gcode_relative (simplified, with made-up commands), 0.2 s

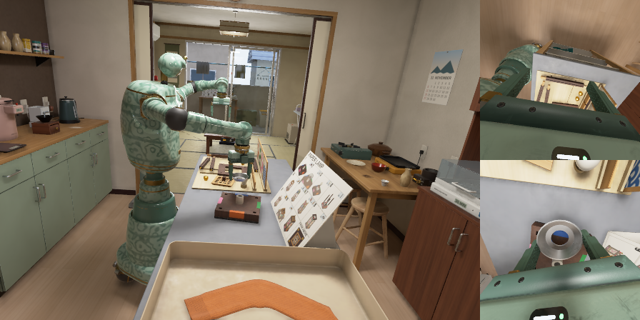R 499 -394 959, 0 0 -100, 95 33 0, 76. L 368 357 1122, 0 -1 -100, 100 -1 0, 110. Base. Camera 443 -1563 1405, 4 95 -30, 100 -2 7

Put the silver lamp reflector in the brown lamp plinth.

T1 G91 G1 X4.9 Y-50.0 Z-9.8 A0.3 B0.2 C-5.8 S71.6
